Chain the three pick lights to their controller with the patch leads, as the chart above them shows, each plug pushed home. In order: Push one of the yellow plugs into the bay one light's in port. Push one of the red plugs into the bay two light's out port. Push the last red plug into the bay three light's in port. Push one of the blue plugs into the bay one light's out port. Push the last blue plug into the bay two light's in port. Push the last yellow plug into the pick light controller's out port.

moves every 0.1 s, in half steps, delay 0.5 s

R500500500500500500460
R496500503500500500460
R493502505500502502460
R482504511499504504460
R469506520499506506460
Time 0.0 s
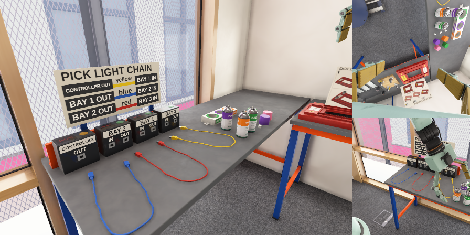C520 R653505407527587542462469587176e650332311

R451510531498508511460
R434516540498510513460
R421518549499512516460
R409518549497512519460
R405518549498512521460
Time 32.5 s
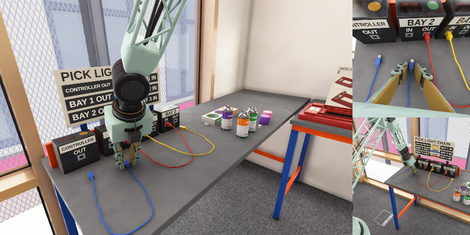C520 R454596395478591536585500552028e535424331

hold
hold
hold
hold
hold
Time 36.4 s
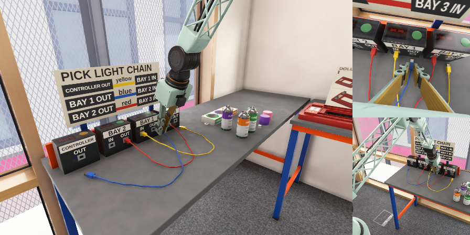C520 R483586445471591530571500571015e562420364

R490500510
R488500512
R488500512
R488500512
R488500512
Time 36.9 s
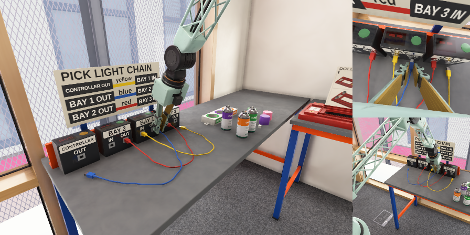C520 R479586448471591530571500571015e561423365

R488500512
hold
hold
hold
R495500505
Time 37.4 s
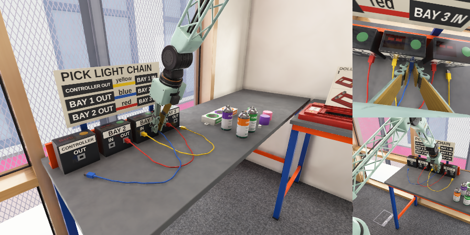C520 R477586450471591529571500571015e560426366

R498500502
R500500500
R500500500500500500520
hold
hold
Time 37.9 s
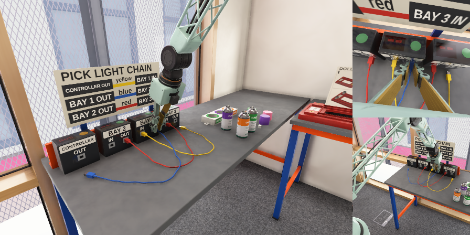C520 R476586451471591529571500571015e560427366

hold
R502498498
R504494497
R503488495
R506476489
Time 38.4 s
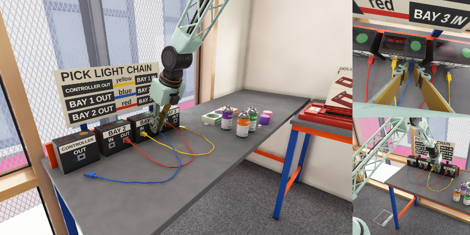C520 R476586451471591530571500571027e560426366

R504464479500498500500
R498460466500496500500
R488466453498492500500
R471478440498486498500
R457486430500480498500
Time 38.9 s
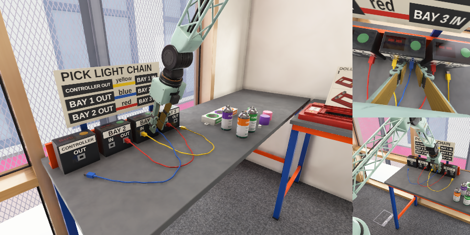C520 R477585450471591530571500571035e560425365

R444494423500478500500
R439498417498476500500
R436500416498476500500
R434500414498476500500
R434498412498478500500
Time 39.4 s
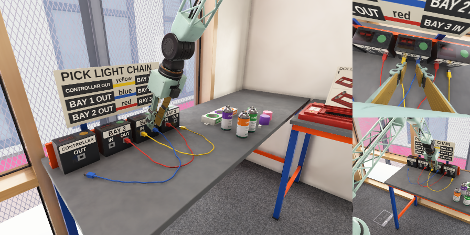C520 R475576440468591528566500575035e561415359

R434496414498478500500
R436500416498476502500
R441504419498476502500
R444510425498482502500
R447516430498486500500
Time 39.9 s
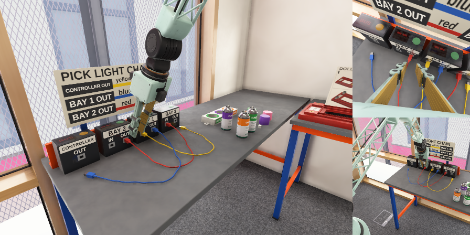C520 R459576419464591522550499587035e553413349

R452522437
R458524447
R466522455
R473522464
R481516475
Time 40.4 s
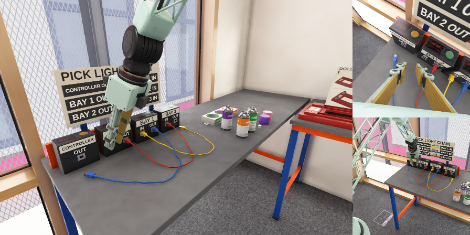C520 R443576397460591515532499595035e545414339

R489510486
hold
hold
hold
hold
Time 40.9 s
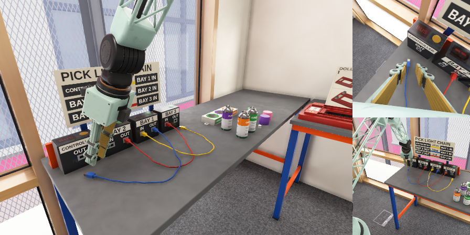C520 R433582383460591513529499596035e537419332

R498504500500500500493
R496510501
R494520501
R491528504
R491536504500498502500
